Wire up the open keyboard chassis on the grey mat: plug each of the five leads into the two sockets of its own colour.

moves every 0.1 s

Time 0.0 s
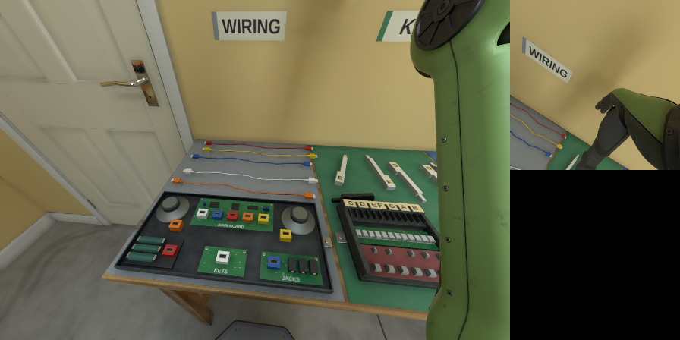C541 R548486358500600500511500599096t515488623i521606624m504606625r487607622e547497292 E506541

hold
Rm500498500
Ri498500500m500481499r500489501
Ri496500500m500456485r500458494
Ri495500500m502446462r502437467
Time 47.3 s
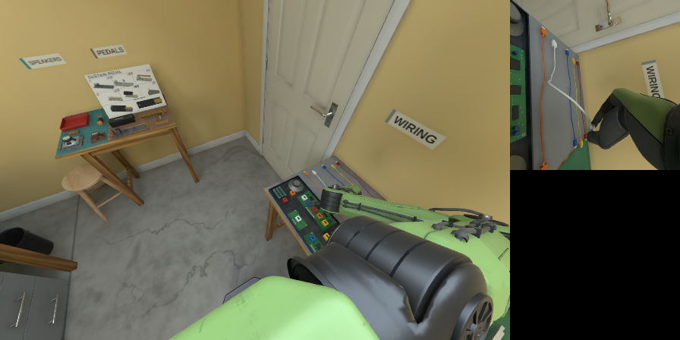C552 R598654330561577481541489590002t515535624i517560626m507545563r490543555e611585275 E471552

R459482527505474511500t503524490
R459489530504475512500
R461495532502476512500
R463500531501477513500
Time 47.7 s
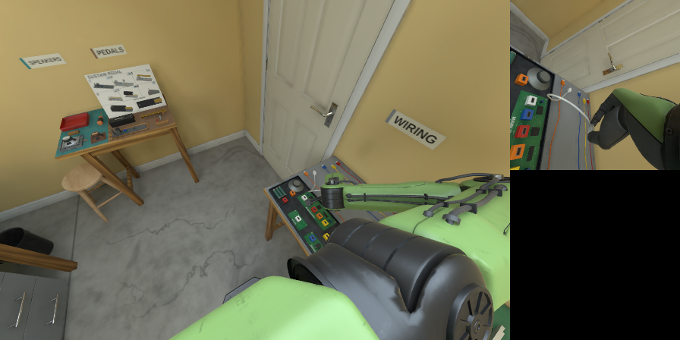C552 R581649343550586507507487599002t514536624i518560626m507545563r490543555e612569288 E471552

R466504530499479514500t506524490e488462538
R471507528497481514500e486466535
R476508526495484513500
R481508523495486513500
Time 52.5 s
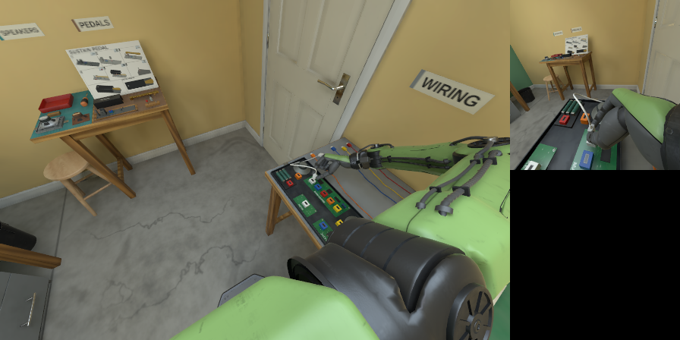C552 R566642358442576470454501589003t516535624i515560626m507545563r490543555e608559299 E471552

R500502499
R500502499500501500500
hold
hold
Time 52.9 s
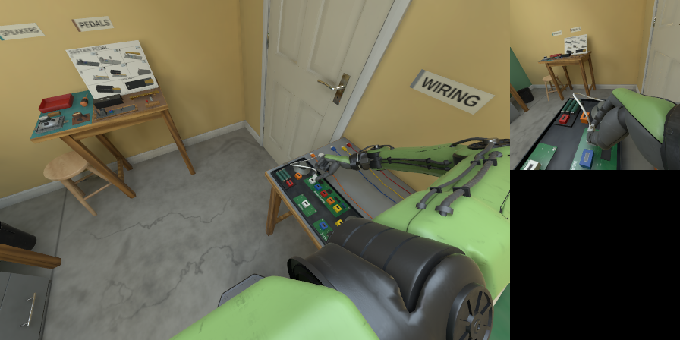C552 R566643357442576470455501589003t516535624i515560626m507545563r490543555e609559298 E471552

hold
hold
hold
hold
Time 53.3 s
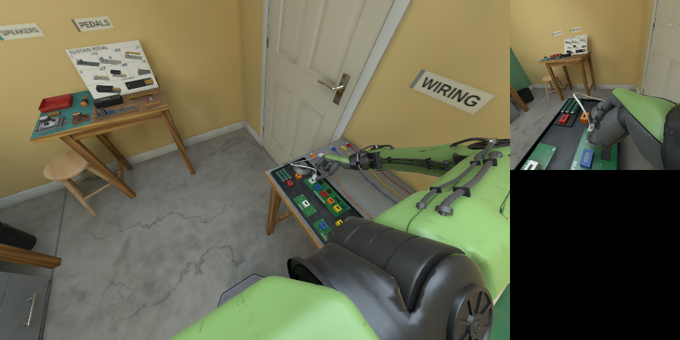C552 R566643357442576470455501589003t516535624i515560626m507545563r490543555e609559298 E471552

hold
hold
R499500500
hold
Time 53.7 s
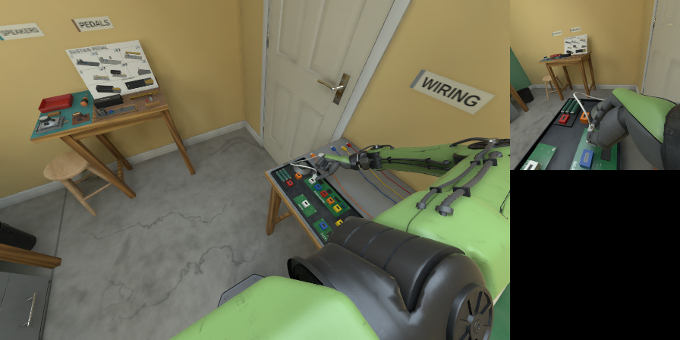C552 R566643357442576470455501589003t516535624i515560626m507545563r490543555e609559298 E471552

hold
R499501500501500499500
R497501500
R497502500501500499500
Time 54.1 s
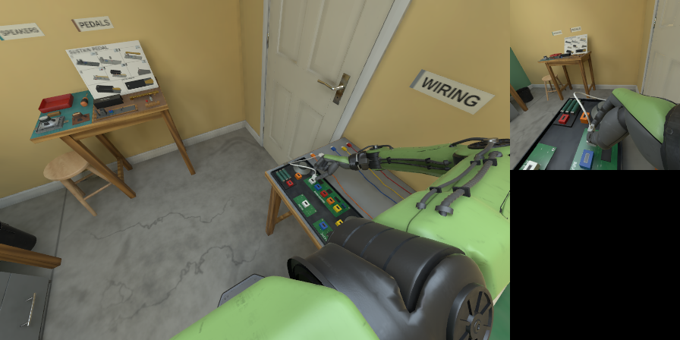C552 R565643357442576471455501589003t516535624i515560626m507545563r490543555e609559298 E471552

R498503499
R499503499501500499500
R500503499501501499500
R500503500
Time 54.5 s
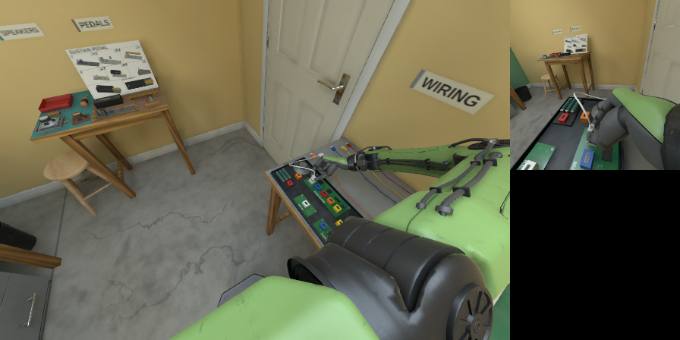C552 R565645357443577472456500590003t516534624i515560626m507545563r490543555e609559298 E471552

R499502500
Rt499514496i502486496
R501502500t500516495i503484495
R502502499t500519493i503481493
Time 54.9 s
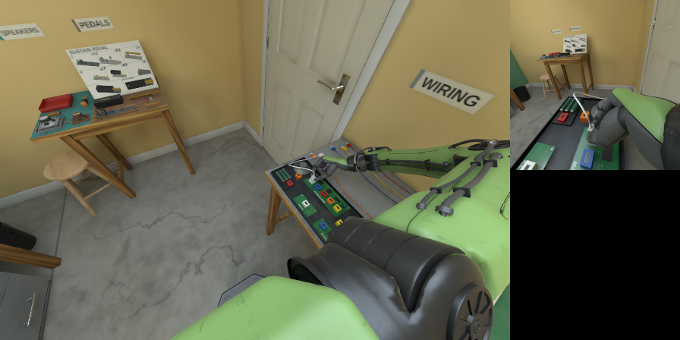C552 R565645357443578472456500590003t515535624i516560626m507545563r490543555e609560298 E471552

R501502498t501521492i504478492
R499501498t501523490i504476490
R498501498t502525489i504474488
R498501499i501474488
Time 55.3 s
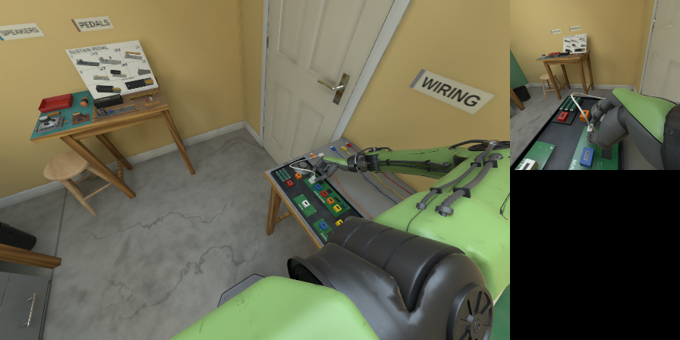C552 R565645357443578472456500590002t515535624i519560626m507545563r490543555e609560298 E471552

hold
R500501500i502475489
hold
hold
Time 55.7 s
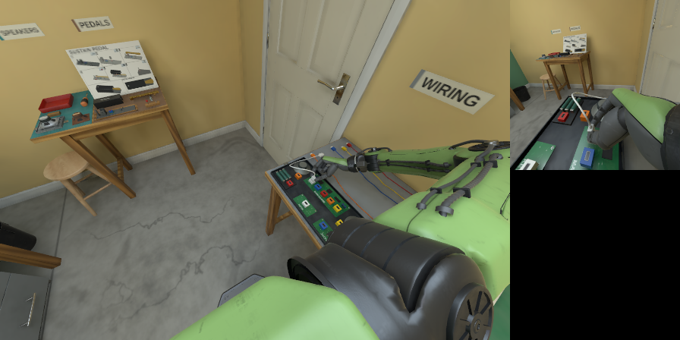C552 R565645357443578473456500590002t515535624i517560626m507545563r490543555e609560298 E471552

R500501500500500500500
hold
Rt504525490
R499501501
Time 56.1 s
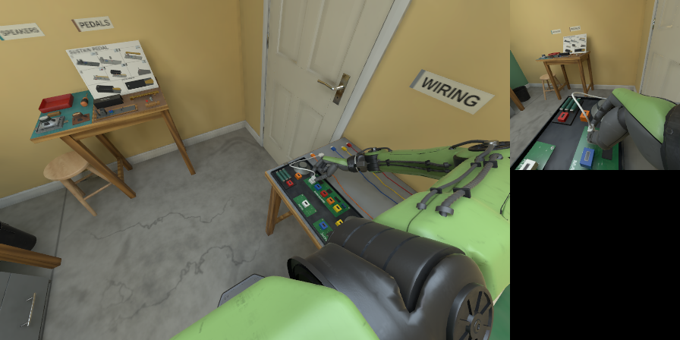C552 R565645357443578473456500590002t515535624i517560626m507545563r490543555e609560298 E471552

R499502501500501499500
R499502500
R500503499
R501503498
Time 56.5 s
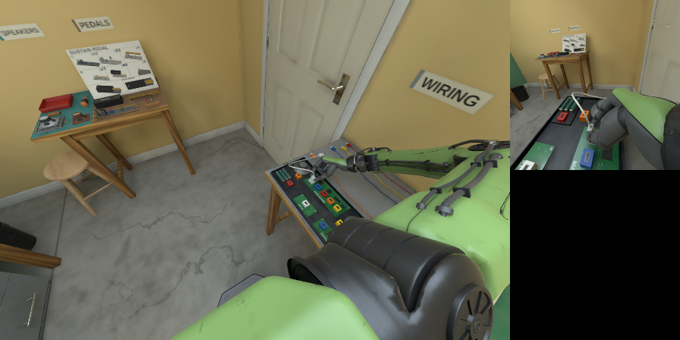C552 R565646357444578473457500590003t516535624i517560626m507545563r490543555e609560298 E471552

R501504499501500500500
R501504499
R501504499500501499500
R500504500500501499500
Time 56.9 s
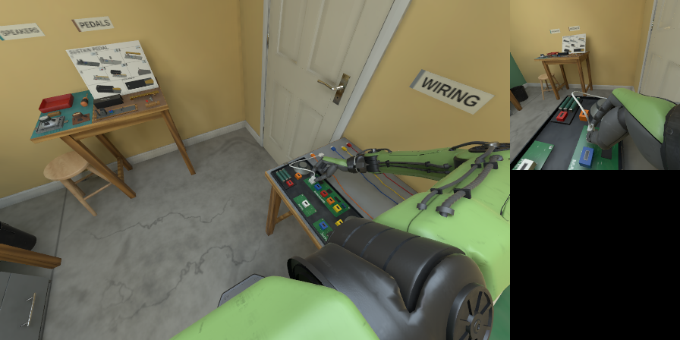C552 R565646357444579474457499590003t516535624i517560626m507545563r490543555e609560297 E471552

R499503499
R500503498500500500500
hold
R501502498
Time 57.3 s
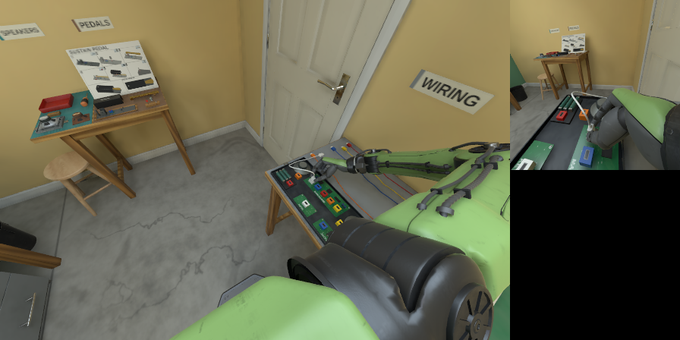C552 R565647357444579474458499591003t516535624i517560626m507545563r490543555e609561297 E471552

hold
hold
R501502499
hold
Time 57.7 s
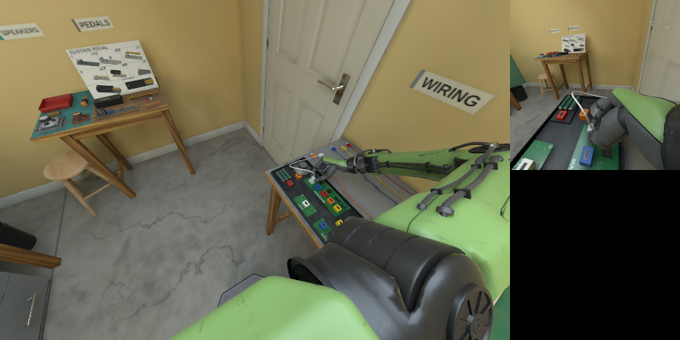C552 R565647357444579474457499591002t516535624i517560626m507545563r490543555e609561297 E471552

hold
R501503498
hold
R502504498
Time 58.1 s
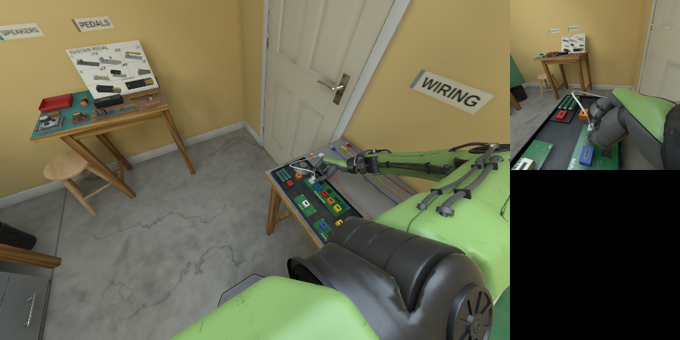C552 R565647357444579475458499591002t516536624i517560626m507545563r490543555e609561297 E471552

R502505498500501499500
R502505499
R501505499500501499500
R501506499
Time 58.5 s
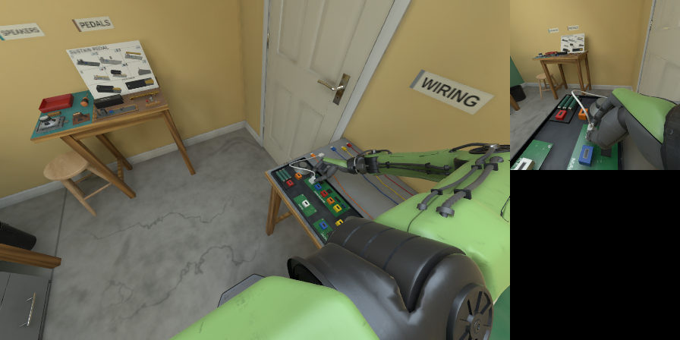C552 R565647357444579475458499591002t517536624i517560626m507545563r490543555e610561297 E471552

R501506498
R500505497
hold
hold
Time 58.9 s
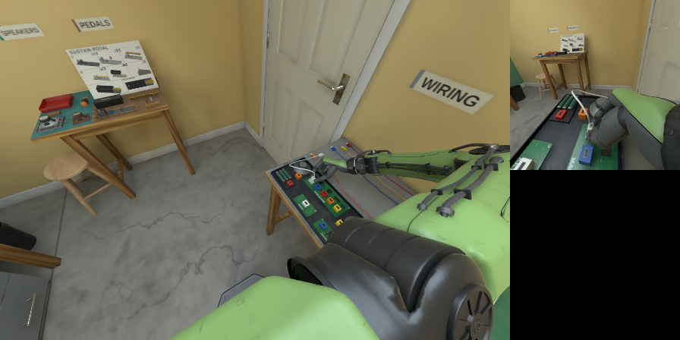C552 R565647357444579476458499591002t517536624i517561626m507545563r490543555e610561297 E471552

hold
R500504498
R500503499
R499503500
R499502501t502518493i502479492
Rt500507498i500493498
Rt500499500i500501500
Rt500499500i500503500
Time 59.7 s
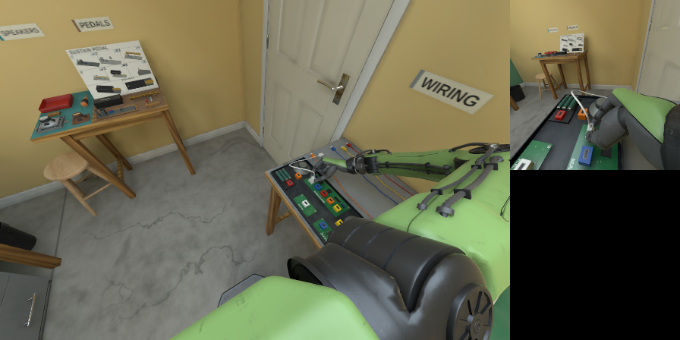C552 R565647358444579476459499591004t517534624i517561626m507545563r490543555e609561297 E471552

R499502500t500498500i500504500
Rt500497500i500504500
Rt499495500i499504500m500499505r500498504
Rt498495500i498502499m500498507r500497506
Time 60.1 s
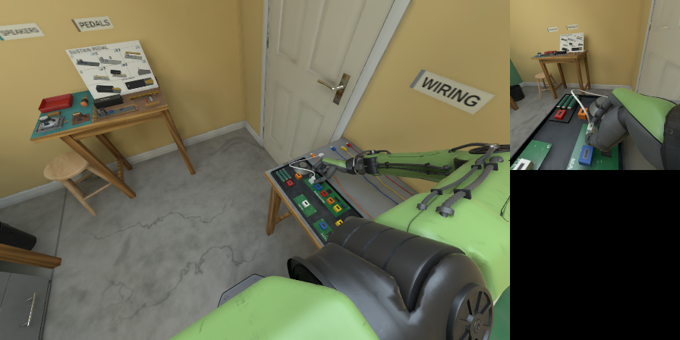C552 R565648357444579476459499591010t517530624i517566626m507545564r490543556e609561297 E471552

Rt498498500m500498507r500498508
Rm499500506
R500499500m499500502r500500504
R503494502499498501500m500500502
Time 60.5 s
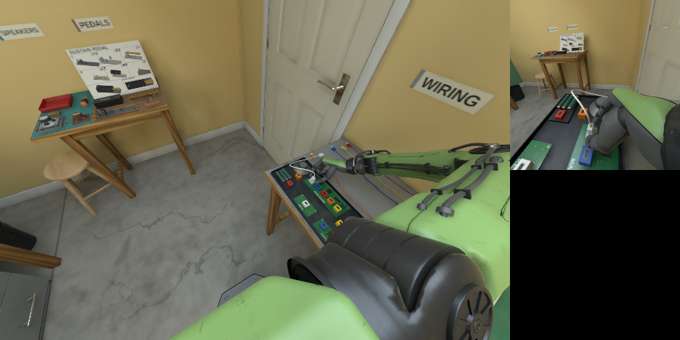C552 R565648357444579475459499591012t515528624i516567625m506543572r490541564e609561297 E471552

R507487504498497503500m500500502
R510482505497496504500r500500501
R510482505497496504500
R506487503
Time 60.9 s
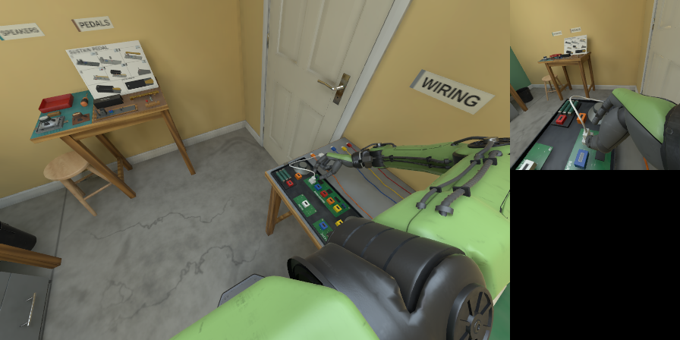C552 R568641359442576470454500589012t515528624i516567625m506543573r490540566e608558299 E471552

R502495501
R500499500500499500500
hold
R502500500
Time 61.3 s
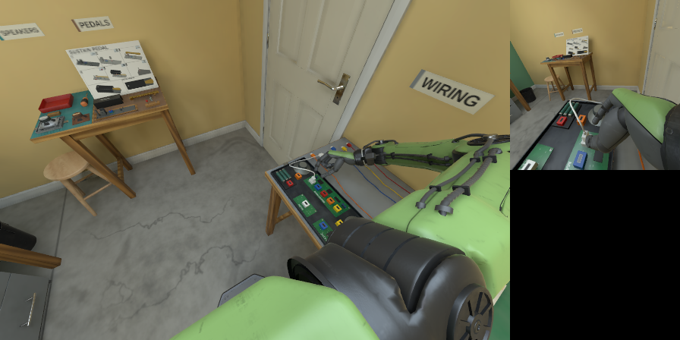C552 R569640359442575469453500588012t515528624i516567625m506543574r490540566e608558300 E471552

R512496501500501502500
R524492502500501503500
R534490499
R539490494499499501500
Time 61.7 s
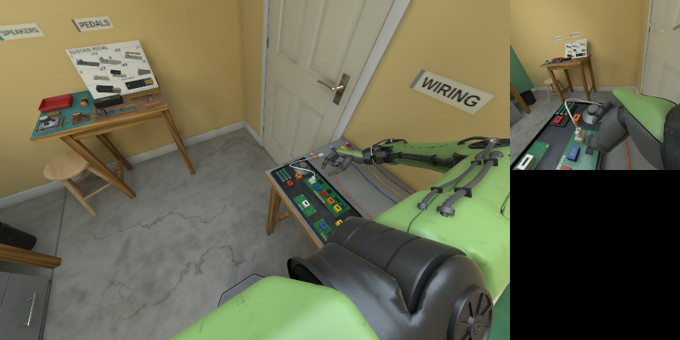C552 R578637360440574470454499589012t515528624i516567625m506543574r490540566e609559298 E471552

R539491490
R535493489499499499500
R529494490
R523495492500499499500
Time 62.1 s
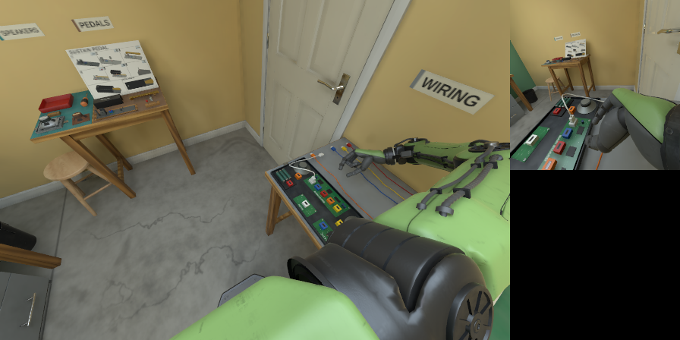C552 R593634356441574468453500588012t515528624i516567625m506543574r490540566e609560297 E471552

R513497495500499499500
hold
hold
hold
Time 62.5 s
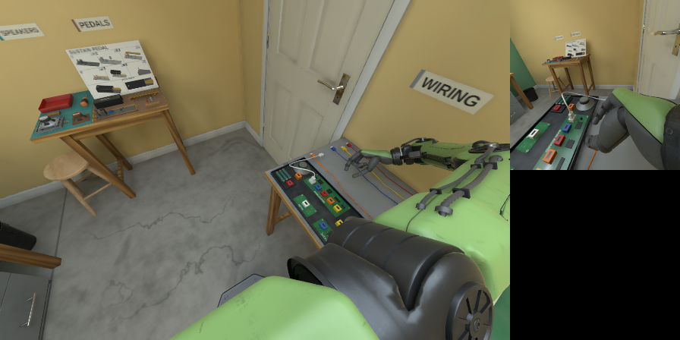C552 R597633354441574468452501588012t515528624i516567625m506543574r490540566e609560297 E471552

hold
R494502514504501496500t500499500
R488504528509501492500
R483504538512502488500
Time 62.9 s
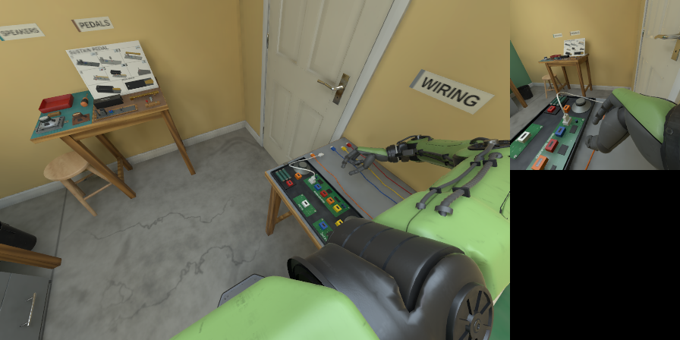C552 R594634360446579473453498588013t515527624i516567625m506543574r490540566e608559299 E471552

R481505542514503486500t500499500
R481505541516505485500
R482505537516505486500
R484505532516506487500
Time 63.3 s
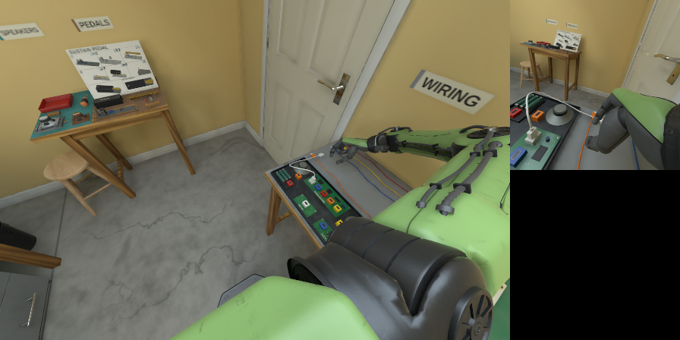C552 R587636377462592494456489589014t515527624i516567625m506543574r490540566e607555302 E471552

R486505529516506487500
R487504524516507488500
R488504519516508488500
R490504515515509489500
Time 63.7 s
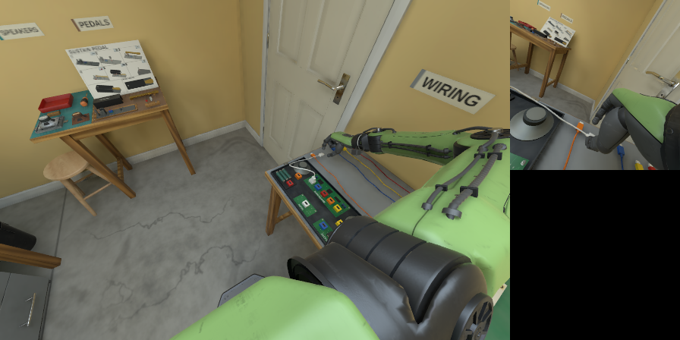C552 R582639389480596518462475589014t515526624i516567625m506543574r490540566e607557301 E471552

R492504511514510489500
R493504509512511490500
R493503507511512490500
R494503505510513490500
